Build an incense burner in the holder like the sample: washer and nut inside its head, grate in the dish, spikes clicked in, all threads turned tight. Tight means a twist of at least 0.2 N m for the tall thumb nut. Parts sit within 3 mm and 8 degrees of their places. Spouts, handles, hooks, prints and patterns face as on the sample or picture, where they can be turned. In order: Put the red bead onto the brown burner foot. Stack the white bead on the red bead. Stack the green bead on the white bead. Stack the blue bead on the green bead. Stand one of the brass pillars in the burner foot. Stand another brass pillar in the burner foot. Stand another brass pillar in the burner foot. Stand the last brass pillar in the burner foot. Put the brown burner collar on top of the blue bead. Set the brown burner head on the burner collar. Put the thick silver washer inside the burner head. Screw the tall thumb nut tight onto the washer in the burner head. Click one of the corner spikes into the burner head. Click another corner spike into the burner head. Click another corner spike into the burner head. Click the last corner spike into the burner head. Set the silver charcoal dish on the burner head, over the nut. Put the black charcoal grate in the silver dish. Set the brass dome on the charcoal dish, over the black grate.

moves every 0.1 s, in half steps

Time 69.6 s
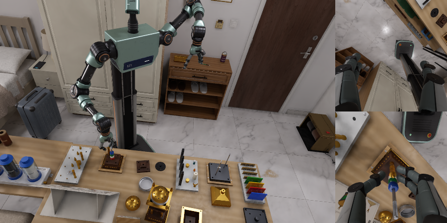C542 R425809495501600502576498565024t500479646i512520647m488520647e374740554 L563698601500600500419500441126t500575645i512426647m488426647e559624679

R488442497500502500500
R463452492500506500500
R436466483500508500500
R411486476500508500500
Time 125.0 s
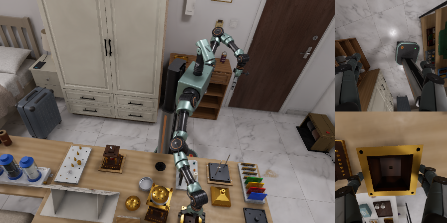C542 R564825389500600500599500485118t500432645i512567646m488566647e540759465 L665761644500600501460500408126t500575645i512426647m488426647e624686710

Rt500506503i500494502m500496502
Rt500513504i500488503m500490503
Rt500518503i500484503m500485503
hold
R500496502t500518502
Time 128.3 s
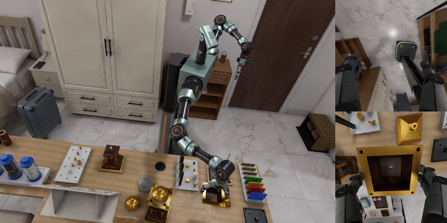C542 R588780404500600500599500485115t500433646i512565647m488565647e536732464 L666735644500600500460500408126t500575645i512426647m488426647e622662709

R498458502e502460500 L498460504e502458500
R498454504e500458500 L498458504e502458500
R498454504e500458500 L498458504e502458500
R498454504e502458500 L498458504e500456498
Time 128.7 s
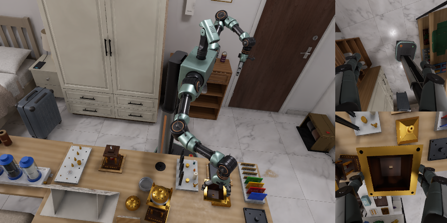C542 R588771404500600500599500485115t500433646i512565647m488565647e536723464 L666726644500600501460500408126t500575645i512426647m488426647e622653709

R498456502e502460500 L498460504e502458498
R498454502e502460500 L498458502e500456498
R498454502e502458500 L498456502e500454498
R498456504e500458500 L498458504e502456500
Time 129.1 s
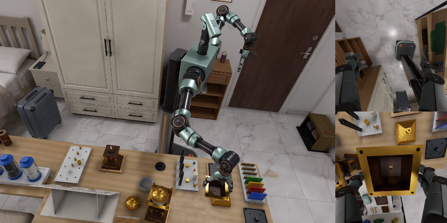C542 R588762404500600500599500485115t500433646i512565647m488565647e537714464 L666717644500600501460500408126t500575645i512426647m488426647e622644709

R498452504e500456500 L498456504e500456498
R498454504e500458500 L496458504e500458500
R498454502e502460500 L498458504e500458500
R498456502e502460500 L498458504e502458498
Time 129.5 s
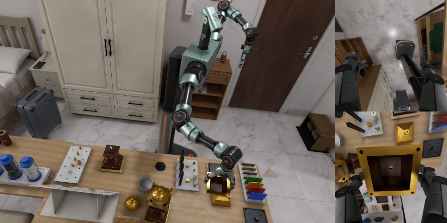C542 R588753404500600500599500485115t500433646i512565647m488565647e536705464 L665708644500600501460500408126t500575645i512426647m488426647e622635709

R498454504e500458500 L498458504e502456498
R498454504e500458500 L498458504e502458500
R498460504e502462500 L498464504e506464503
R498470504e502466502 L498472504e511472505
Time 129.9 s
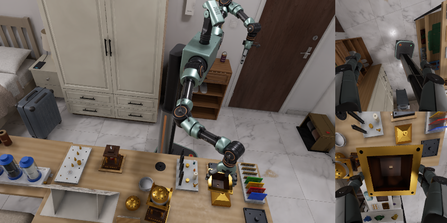C542 R589745404500600500599500485115t500433646i512565647m488565647e537696464 L666700644500600501460500408126t500575645i512426647m488426647e623626710

R498478504e500478502 L496482504e506482503
L498492504e502492500
hold
hold
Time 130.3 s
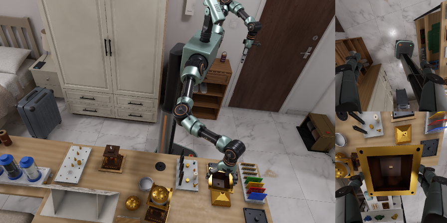C542 R589744404500600500599500485115t500433646i512565647m488565647e537693464 L666698644500600500460500408126t500575645i512426647m488426647e624624710

hold
B499500500
B496499501
B490498501
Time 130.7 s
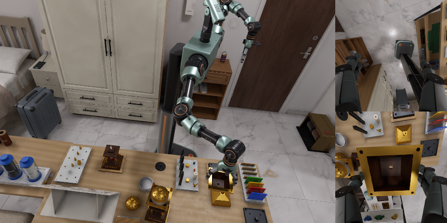C542 R588744404500600500599500485115t500433646i512565647m488565647e536693464 L665699644500600501460500408126t500575645i512426647m488426647e623624710

B484497502
B479496502
B473495503
L493498505 B467495503
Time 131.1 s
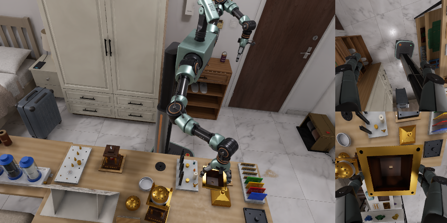C542 R580744407500600500599500486115t500433646i512565647m488565647e528693466 L655698647500600501461500408126t500575645i512426647m488426647e614625713

B463494504
B459493505
Ri500484503m500488502 B453491506
R496496502 B449491506
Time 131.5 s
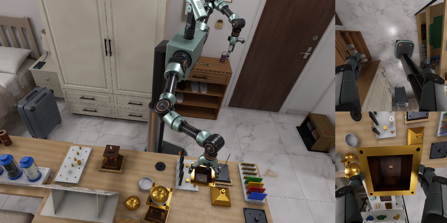C542 R565744411500600500599500487115t500433646i512565647m488565647e513693470 L636699653499600500462500407126t500575645i512426647m488426647e595624718

B446490506
B442489506
B439489507
B434488507
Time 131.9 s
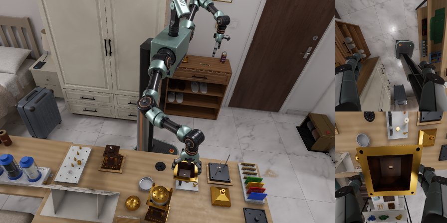C542 R543744417500600500599500489115t500433646i512565647m488565647e491693474 L609698660500600501464500407126t500575645i512426647m488426647e568624724

B434488507
B430487508
B431488508
B426487508
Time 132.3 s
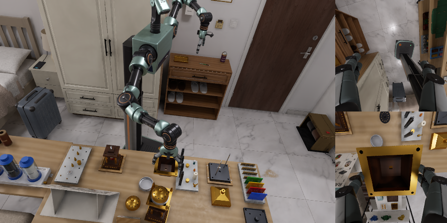C542 R517744424500600500600500492115t500433646i512565647m488565647e465693480 L578698668500600500466500406126t500575645i512426647m488426647e536624731

B426486508
B427486508
B427487508
B426487508
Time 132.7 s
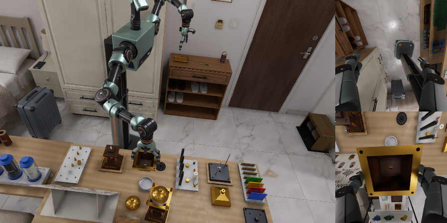C542 R490744430500600500600500494115t500433646i512565647m488565647e436693484 L544698676500600500469500405126t500575645i512426647m488426647e501624737

B428487508
B428486508
B431487508
B432488508
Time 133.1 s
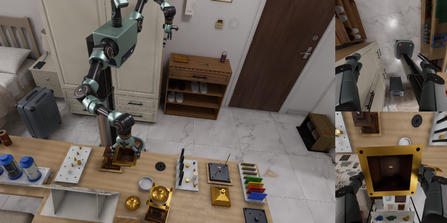C542 R464743435500600500600500496115t500433646i512565647m488565647e409693488 L513698682500600500471500404126t500575645i512426647m488426647e468624742

B433488508
B436488507
B440489507
B444490506
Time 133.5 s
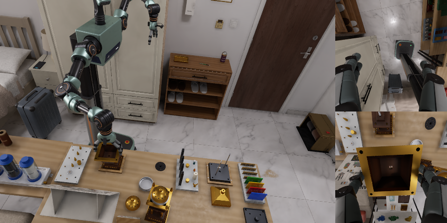C542 R440743439500600500600500499115t500433646i512565647m488565647e384693491 L484698688500600500473500404126t500575645i512426647m488426647e437624747

B448491506
B452491505
B456492505
B461493504
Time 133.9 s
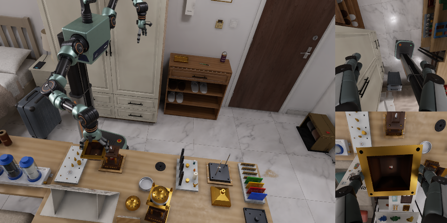C542 R423744442500600500600500500115t500433646i512565647m488565647e365693493 L463698691500600500474500403126t500575645i512426647m488426647e414624749

B467494504
B471495503
B476496503
B482497502
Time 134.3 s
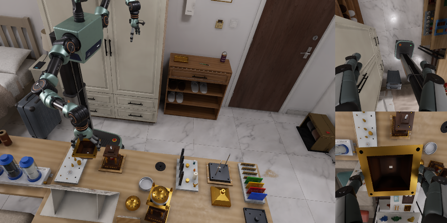C542 R413744443500600500600500501115t500433646i512565647m488565647e353693494 L450698693500600500475500403126t500575645i512426647m488426647e400624751

B488498502
B493499501
hold
hold
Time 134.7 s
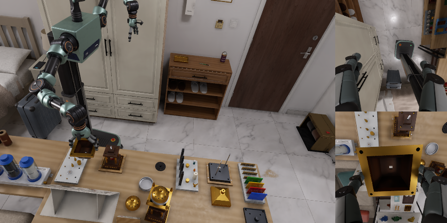C542 R411744444500600500600500501115t500433646i512565647m488565647e350693495 L448698693500600500476500403126t500575645i512426647m488426647e396624751

hold
hold
hold
hold
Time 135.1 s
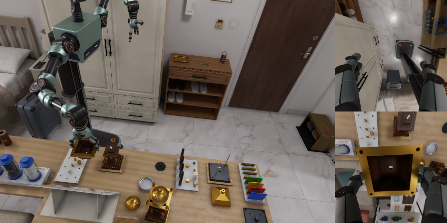C542 R411744444500600500600500501115t500433646i512565647m488565647e350693495 L448698693500600500476500403126t500575645i512426647m488426647e396624751

R504506514
R517522526500502500500
R533542541500504500500
R544554551500506500500
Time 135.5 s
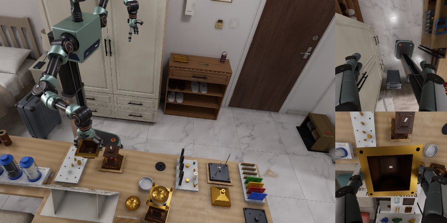C542 R416751450500600500600500499115t500433646i512565647m488565647e352698496 L448698693500600500476500403126t500575645i512426647m488426647e396624751

R551562563500508500500
R550562567500506498500
R548560567500504498500
R541554558500504500500
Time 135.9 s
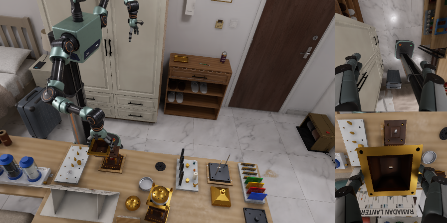C542 R427764463500600500600500495115t500433646i512565647m488565647e357711502 L448698693500600500476500403126t500575645i512426647m488426647e396624751

R531544547
R522530530500502500500
R510512515
R501502506
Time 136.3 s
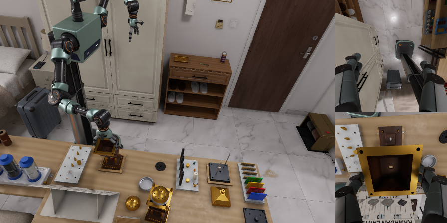C542 R432770468500600500600500494115t500433646i512565647m488565647e362718507 L448698693500600500475500403126t500575645i512426647m488426647e396624752

hold
R496496500
hold
hold
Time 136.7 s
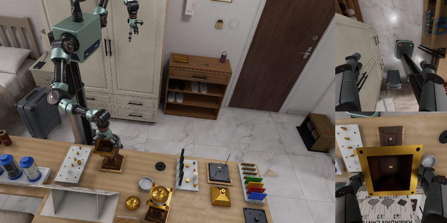C542 R431771468500600500600500494115t500433646i512565647m488565647e362718507 L448698693500600500475500403126t500575645i512426647m488426647e396624752

R500498514
R502502532
R502506554
R504508568
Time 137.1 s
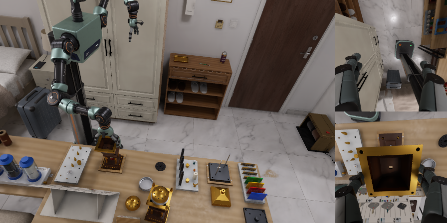C542 R432772476500600500600500494115t500433646i512565647m488565647e360719508 L448698693500600500476500403126t500575645i512426647m488426647e396624751

R504510572
R504510566
R501510546
R501512524
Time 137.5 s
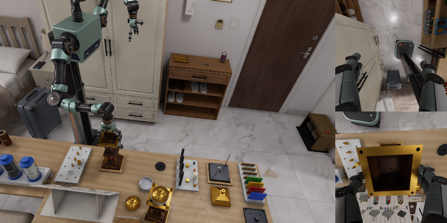C542 R433775487500600500600500494115t500433646i512565647m488565647e358724512 L448698694500600500476500403126t500575645i512426647m488426647e396624751

R499514510
R498516502
R498514500
R498512500500500498500
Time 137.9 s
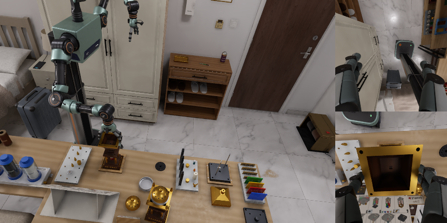C542 R433779488500600500600500494115t500433646i512565647m488565647e358726514 L448698693500600500476500403126t500575645i512426647m488426647e396624751

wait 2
R498496502
hold
R498498502
R498506502
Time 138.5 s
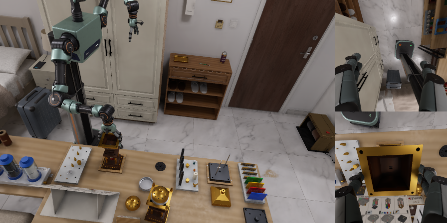C542 R433779488500600500600500494115t500433646i512565647m488565647e358727514 L448698693500600500475500403126t500575645i512426647m488426647e396624752

R498516500
R498520500
R498518500
R496510502
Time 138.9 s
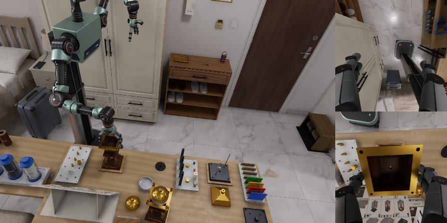C542 R434784488500600500600500494115t500433646i512565647m488565647e359728516 L448698693500600500476500403126t500575645i512426647m488426647e396624751

hold
hold
hold
R498504500
R498512500
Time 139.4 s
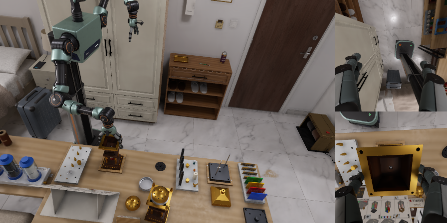C542 R433785488500600500600500494115t500433646i512565647m488565647e359729516 L448698693500600500476500403126t500575645i512426647m488426647e396624751

R498514502
R498514502
R498514500
R498512500
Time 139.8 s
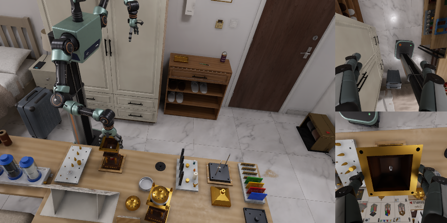C542 R433789488500600500600500494115t500433646i512565647m488565647e359730518 L448698693500600500476500403126t500575645i512426647m488426647e396624751

R498506500
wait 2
R498496502
R498498502t500516503m500489501
Rt500513504i500488503m500492502
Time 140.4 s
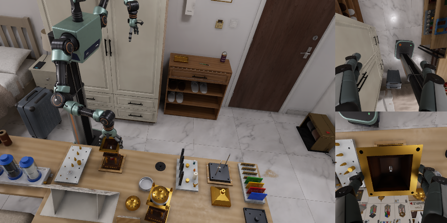C542 R433790488500600500600500494115t500433646i512565647m488565647e359730518 L448698693500600500476500403126t500575645i512426647m488426647e396624751

Rt500506503i500496502m500499502
Rt500497501i500501501m500505501
Rt500496500i500507499m500508499
Ri500507499m500506499
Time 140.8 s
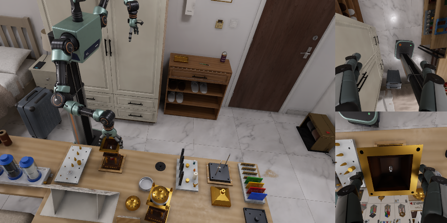C542 R433790488500600500600500494124t500429647i512570647m488571647e360730518 L448698694500600500476500403126t500575645i512426647m488426647e396624751

Rt500495499i500506499m500504499
Rt500496499
hold
R498496500
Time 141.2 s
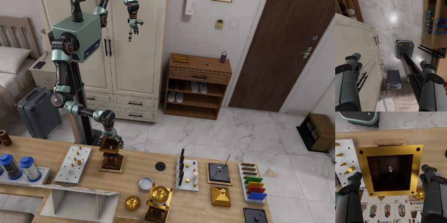C542 R433790488500600500600500494126t500425646i512574646m488574647e359730518 L448698693500600500476500403126t500575645i512426647m488426647e396624751

R498488500
R498480500
R498478500
R498478502
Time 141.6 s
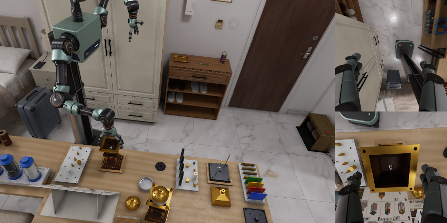C542 R433787488500600500600500494126t500425646i512574646m488574647e359729517 L448698694500600500476500403126t500575645i512426647m488426647e396624751

hold
hold
R498498500
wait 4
R496498498
hold
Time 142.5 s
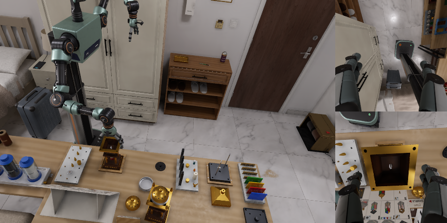C542 R433786488500600500600500494126t500425646i512574646m488574647e359729516 L448698694500600500476500403126t500575645i512426647m488426647e396624751

R498498500
hold
hold
R487490491t500509500i500491500m500492500
R475484477t500512500i500488500m500488500
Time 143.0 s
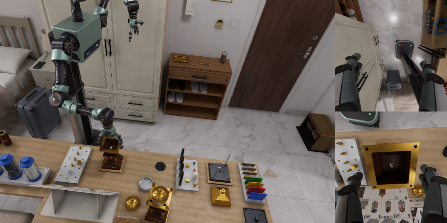C542 R432785486500600500600500494122t500430646i512569647m488569647e358728516 L448698694500600500476500403126t500575645i512426647m488426647e396624751

R457478457t500511500i500488500m500489500
R443478440t500508499i500489499m500490499
R434486429t500507500i500489500m500490500
R427498426t500506500i500488500m500489500
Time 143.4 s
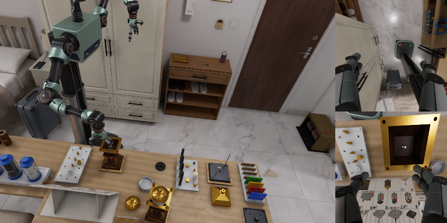C542 R420782473500600500600500494096t500441646i512554646m488555647e349717507 L448698693500600500475500403126t500575645i512426647m488426647e396624752

R426520432t500506500i500487499m500489500
R429542444t500507499i500488495m500489497
R431564462t500508499i500488489m500489492
R433576477t500508500i500487486m500487487
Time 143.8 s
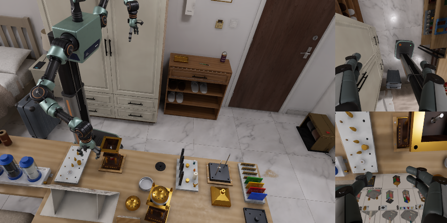C542 R405792462500600500600500494072t500450645i512537639m488540642e341711503 L448698693500600500476500403126t500575645i512426647m488426647e396624751

R432582490t500509497i500489489m500488487
R431582498t500509493i500491494m500489491
R430580500t500509490i500497498m500497496
R428578502t500512487i500497500m500497499
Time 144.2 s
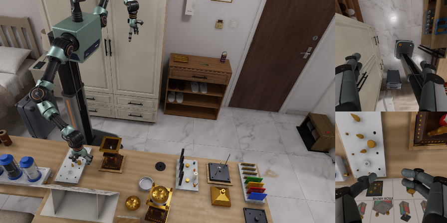C542 R390810461500600500600500494049t500462637i512528631m488529631e337715507 L448698693500600500476500403126t500575645i512426647m488426647e396624751

R422576503t500511491m500497500
R424570501t500508494m500497500
R425564498t500497504i500497499m500497499
R428558500t500494503i500500499m500499500
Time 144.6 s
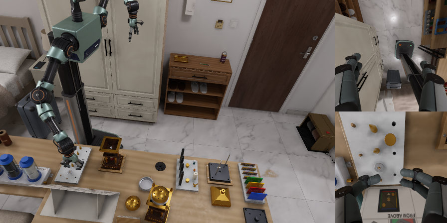C542 R374825461501600500600499494040t500469632i512525630m488526630e335720512 L448698693500600500476500403126t500575645i512426647m488426647e396624751

R444542500t500500499
R464526500i500501500m500501500
R482512500
Rt500502499
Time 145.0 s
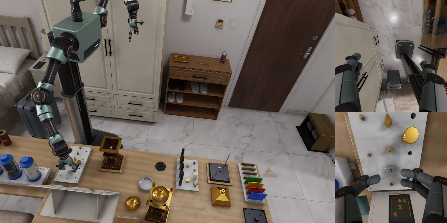C542 R368831461501600500600499494039t500470630i512526630m488526630e335723514 L448698693500600500476500403126t500575645i512426647m488426647e396624751

Rt500503499
hold
R498500502t500502500
R498512502
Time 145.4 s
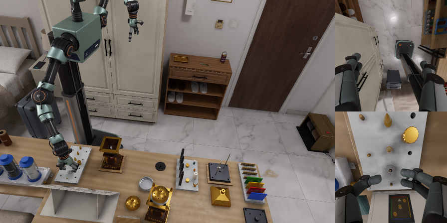C542 R368831461500600500600500494037t500473629i512526630m488526630e335723514 L448698693500600500476500403126t500575645i512426647m488426647e396624751

R498524502500500502500
R500528504
R500524504
R498516502
